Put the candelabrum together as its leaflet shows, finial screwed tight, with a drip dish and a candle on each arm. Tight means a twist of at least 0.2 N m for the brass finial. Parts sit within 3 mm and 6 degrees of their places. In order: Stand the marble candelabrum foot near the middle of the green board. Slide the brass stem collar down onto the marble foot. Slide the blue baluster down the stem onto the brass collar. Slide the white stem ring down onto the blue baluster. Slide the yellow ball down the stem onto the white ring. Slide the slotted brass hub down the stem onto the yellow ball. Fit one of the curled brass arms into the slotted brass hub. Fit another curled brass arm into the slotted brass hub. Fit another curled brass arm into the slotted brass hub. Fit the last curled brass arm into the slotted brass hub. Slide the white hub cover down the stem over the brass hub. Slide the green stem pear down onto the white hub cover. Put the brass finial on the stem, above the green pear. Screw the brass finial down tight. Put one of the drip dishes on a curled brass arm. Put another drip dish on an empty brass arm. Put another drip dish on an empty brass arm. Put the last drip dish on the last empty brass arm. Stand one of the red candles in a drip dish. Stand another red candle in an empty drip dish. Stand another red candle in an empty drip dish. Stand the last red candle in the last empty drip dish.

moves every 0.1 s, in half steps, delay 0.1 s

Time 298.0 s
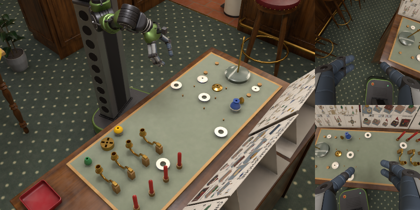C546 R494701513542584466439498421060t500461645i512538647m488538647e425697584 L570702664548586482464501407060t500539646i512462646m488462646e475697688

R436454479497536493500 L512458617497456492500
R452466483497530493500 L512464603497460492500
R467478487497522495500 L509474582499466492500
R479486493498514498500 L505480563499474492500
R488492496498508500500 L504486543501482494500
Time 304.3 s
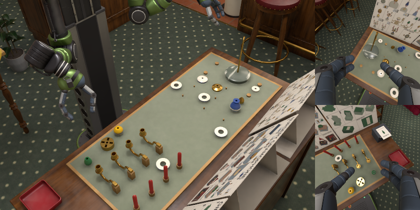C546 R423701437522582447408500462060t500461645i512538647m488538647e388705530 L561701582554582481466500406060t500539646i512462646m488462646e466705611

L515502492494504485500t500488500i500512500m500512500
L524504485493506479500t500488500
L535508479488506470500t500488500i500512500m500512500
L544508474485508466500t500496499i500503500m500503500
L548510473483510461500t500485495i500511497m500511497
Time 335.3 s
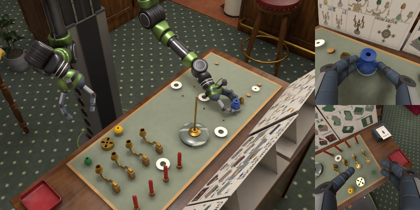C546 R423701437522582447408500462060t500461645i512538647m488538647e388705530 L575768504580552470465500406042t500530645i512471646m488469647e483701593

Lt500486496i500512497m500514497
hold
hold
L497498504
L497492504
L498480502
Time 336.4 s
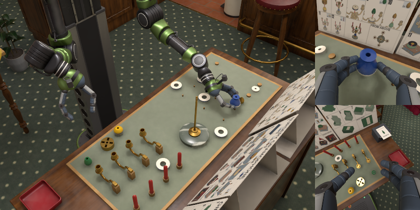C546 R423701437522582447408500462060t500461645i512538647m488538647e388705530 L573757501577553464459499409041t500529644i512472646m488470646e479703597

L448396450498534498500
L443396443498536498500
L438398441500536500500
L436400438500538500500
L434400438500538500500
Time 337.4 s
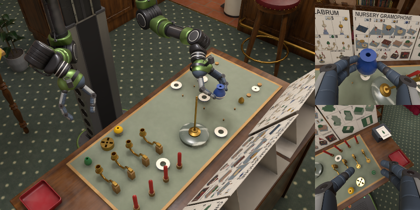C546 R423701437522582447408500462060t500461645i512538647m488538647e388705530 L546717476551552432420500440041t500529644i512472646m488470646e480702592

L429430445502532500500
L438444453500528500500
L450458465500522500500
L461468474500516500500
L474480484500510500500
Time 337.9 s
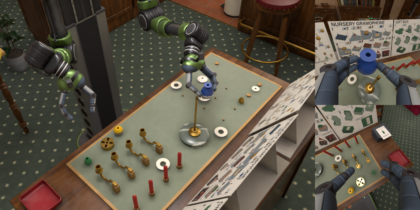C546 R423701437522582447408500462060t500461645i512538647m488538647e388705530 L534706466538553424410500456041t500529644i512472646m488470646e482700586

L481486491500506500500
L490492497
hold
hold
hold
hold
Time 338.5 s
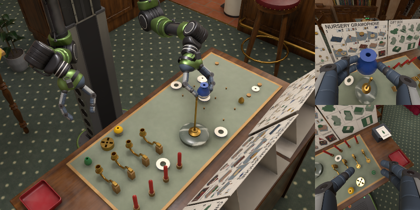C546 R423701437522582447408500462060t500461645i512538647m488538647e388705530 L532705464535553423409500458041t500529644i512472646m488470646e482699584

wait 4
L499498504
hold
hold
L491498507
L482500512498500500500
L471504516
L467508520
L471512516498500500500
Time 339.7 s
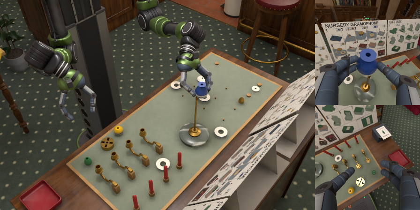C546 R423701437522582447408500462060t500461645i512538647m488538647e388705530 L528706466536552423409500458041t500529644i512472646m488470646e480700587

L482516512
L491516507
L497514504
L500508502
hold
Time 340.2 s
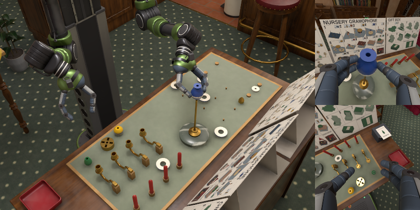C546 R423701437522582447408500462060t500461645i512538647m488538647e388705530 L526709467536552422409500458041t500529644i512472646m488470646e478701589

hold
hold
L497506504
L497516504
L499536504
L500556502
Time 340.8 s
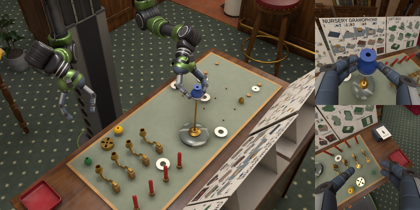C546 R423701437522582447408500462060t500461645i512538647m488538647e388705530 L526712467536552422409500458041t500529644i512472646m488470646e478701590

L500580502
L500598502
L499608504
L499612504
L499614504
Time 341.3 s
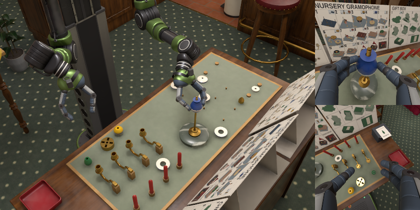C546 R423701437522582447408500462060t500461645i512538647m488538647e388705530 L526731467535552422409500458041t500529644i512472646m488470646e477702592

L497614504
L497606504
L497594504
L499574504
L499556504
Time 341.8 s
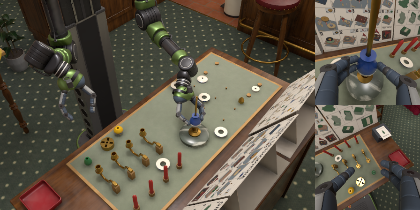C546 R423701437522582447408500462060t500461645i512538647m488538647e388705530 L526752467536552422409500458041t500529644i512472646m488470646e478701589

L499536504
L500522502t500490498i500509498m500511498
L500510502t500497499i500503499m500504499
L500504502t500501500i500499500m500499500
Lt500502500i500498500m500498500
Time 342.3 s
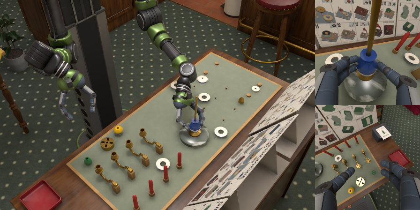C546 R423701437522582447408500462060t500461645i512538647m488538647e388705530 L526757467536552422409500458043t500531645i512471646m488469647e479701588

Lt500502500i500498500m500498500
Lt500501500
Li500499500
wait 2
L495494509t500505500i500495500m500495500
L491490519
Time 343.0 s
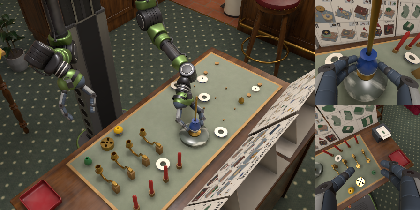C546 R423701437522582447408500462060t500461645i512538647m488538647e388705530 L526758467536552422409500458047t500532645i512469646m488468647e479701588

L483484536t500505501i500495501
L479478551
L479474560500498498500
L487472563500494498500t500496500i500505500m500504500
L505474563500486498500t500495500m500505500
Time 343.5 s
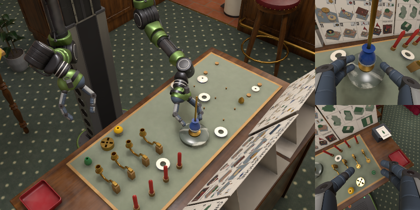C546 R423701437522582447408500462060t500461645i512538647m488538647e388705530 L523754475536552423409500458058t500538646i512463647m488463646e473703598

L525478564503478496500t500495500i500505500m500505500
L549482566503468496500m500502500
L569484566505462495500t500486497i500511498m500510498
L584486566505456495500t500494499i500505499m500504499
L592488566505454493500t500501500i500499500m500500501
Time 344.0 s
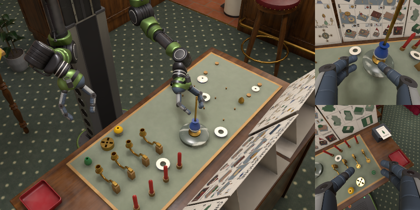C546 R423701437522582447408500462060t500461645i512538647m488538647e388705530 L531750488551553432419503442037t500527644i512473646m488472646e468705607

L598490564505452493500m500497501
L600490565505452493500
L604492565507452493500
L606492566507452493500
L610492566505452493500
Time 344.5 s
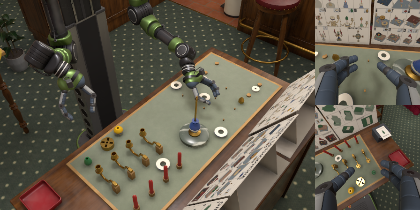C546 R423701437522582447408500462060t500461645i512538647m488538647e388705530 L552749502572552455442510419044t500531645i512470647m488470647e468705607

L614494567505452495500
L615494569505452495500
L615496571505452495500
L615494571505454493500
L613496571505454493500
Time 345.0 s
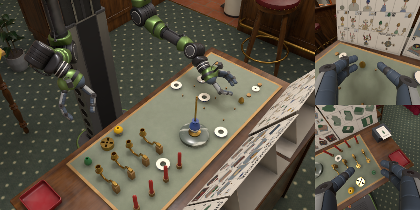C546 R423701437522582447408500462060t500461645i512538647m488538647e388705530 L576748516585551483472514405044t500531645i512470647m488470646e474704602

L611496570505456495500
L608494568505458495500
L596496562505464497500
L583496552505470497500
L563496541504476499500
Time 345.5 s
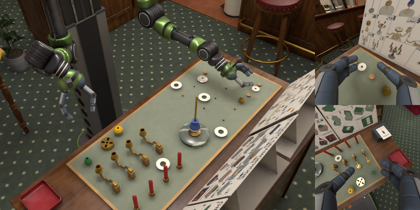C546 R423701437522582447408500462060t500461645i512538647m488538647e388705530 L598747530588547510501518402044t500531645i512470647m488470646e484701596

L546496531502482498500
L529496522502488498500
L518498515
hold
L503498505500498500500
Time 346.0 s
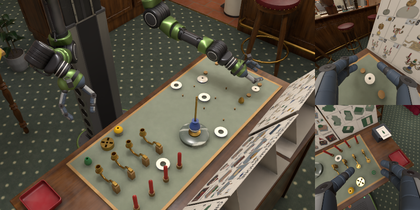C546 R423701437522582447408500462060t500461645i512538647m488538647e388705530 L606747535587546519511519403044t500531645i512470647m488470646e489700593

hold
L500498502
hold
hold
R498502502 L500504502
R498516502e500518498 L498516502e502516498
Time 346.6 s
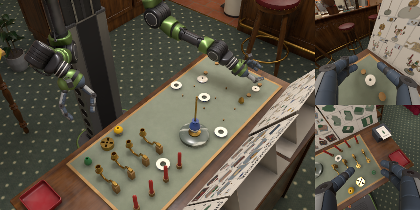C546 R423701437522582447408500462060t500461645i512538647m488538647e388705530 L607747535586546520512520403044t500531645i512470647m488470646e489700593

R498534502e500536500 L498534502e502534498
R500554502e500550502 L498552502e502550498
R500564502e499554506 L500564502e502554498
R500564502e499556506 L500562502e504554499
R498558502e500556502 L500556502e502554498
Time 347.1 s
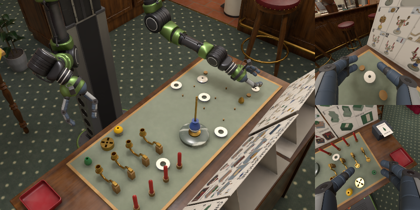C546 R423711437522582447408500462060t500461645i512538647m488538647e388714531 L607757536586546520512520403044t500531645i512470647m488470646e489708593

R497546504e501556494 L498546502e500556500
R497532504e501546490 L498532502e498548500
hold
hold
hold
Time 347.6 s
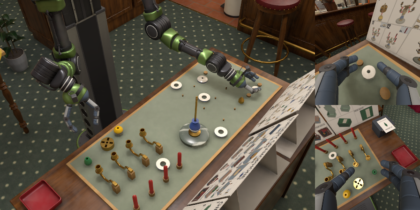C546 R423718437522582447408500462060t500461645i512538647m488538647e388722530 L607764535586546520512520403044t500531645i512470647m488470646e489717593

hold
L500508502
L500518500
L500530500
L500536500
L498532500
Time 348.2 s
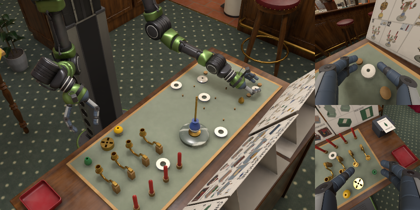C546 R423718437522582447408500462060t500461645i512538647m488538647e388722530 L607767535586546520512520403044t500531645i512470647m488470646e490716592

L498524502
hold
hold
Lt500501501
R500498500 Lt500502501
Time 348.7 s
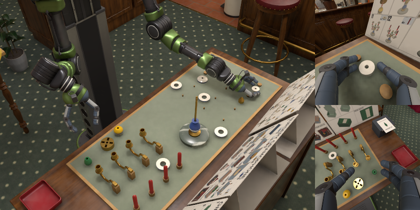C546 R423718437522582447408500462060t500461645i512538647m488538647e388722530 L607770535587546520512519403043t500530645i512470647m488470646e491716592

Lt500497501i500504500m500504500
Lt500489500i500512500m500512500
L499508504t500488500i500512500
Lt500496500i500501500m500501500
L499506506t500497498i500499499m500502498
Lt500495497i500500498m500506497
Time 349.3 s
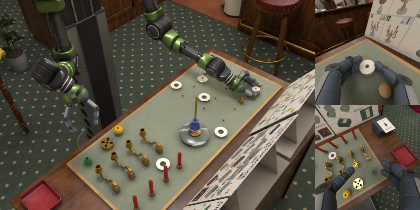C546 R423718437522582447408500462060t500461645i512538647m488538647e388722530 L607770535587546519512519403032t500525646i512478647m488475647e491716591

Lt500494498i500503499m500507498
Lt500493498i500503499m500507499
hold
hold
L497504504i500501500
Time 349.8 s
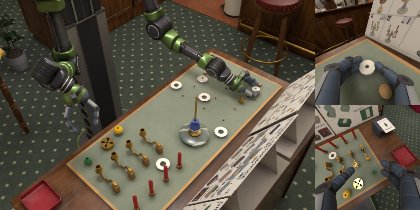C546 R423718437522582447408500462060t500461645i512538647m488538647e388722530 L607770535587546520512519403029t500525645i512481645m488476646e491716591

L499502504
L499498504
L497492504
L498480502500500500500
L494462497t500496500i500499501m500506499
L484444486500504500500t500499500i500497501m500505499
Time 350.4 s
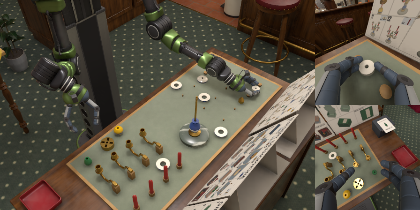C546 R423718437522582447408500462060t500461645i512538647m488538647e388722530 L607768535586546520512520403029t500524645i512481645m488475647e490716592

L471428474500506498500
L454420455500510498500
L440418439500514498500
L429418429500518500500
L422420422500520500500
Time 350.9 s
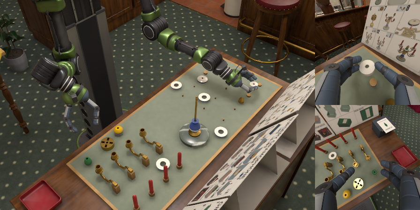C546 R423718437522582447408500462060t500461645i512538647m488538647e388722530 L598753525588546513505520402031t500525645i512478646m488475647e484718594

L418422422500520500500t500496499
L416426419500520500500i500501500m500506498
L416428421500520500500t500495499i500502500
L416428419500522500500t500494499m500507498
L416428421500522500500i500502500
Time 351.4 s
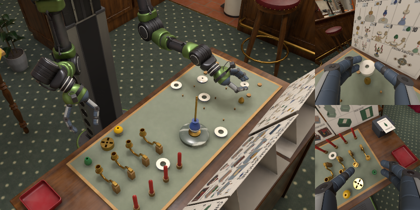C546 R423718437522582447408500462060t500461645i512538647m488538647e388722530 L581738508589546501491520402030t500524645i512480646m488475647e479719593

L414428421500522500500t500495499
L414430421500522500500t500496499i500500499
L412430421498522500500t500499500i500498500m500505499
L412432423498524500500
L412432423498524500500i500498501
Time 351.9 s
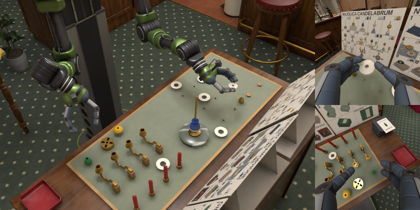C546 R423718437522582447408500462060t500461645i512538647m488538647e388722530 L563724491588546487475520405031t500525646i512480646m488475647e477718589

L410434423500524500500
L408436422500524500500
L406442424500524502500
L405448426500522502500
L411460433500520502500
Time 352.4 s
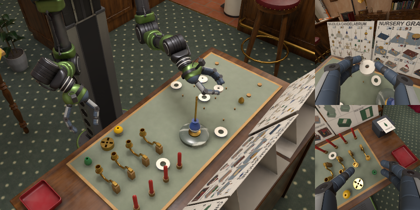C546 R423718437522582447408500462060t500461645i512538647m488538647e388722530 L544711475584546472460520410031t500525646i512478646m488475647e476716581

L419468442500518500500
L435480457500514500500
L450486469500512500500
L468492481
L479494489
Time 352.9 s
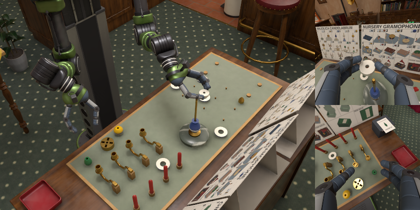C546 R423718437522582447408500462060t500461645i512538647m488538647e388722530 L531707465581546464451520415031t500525646i512478646m488475647e474714576

L491496495
L494498499498502500500
L498498502
hold
hold
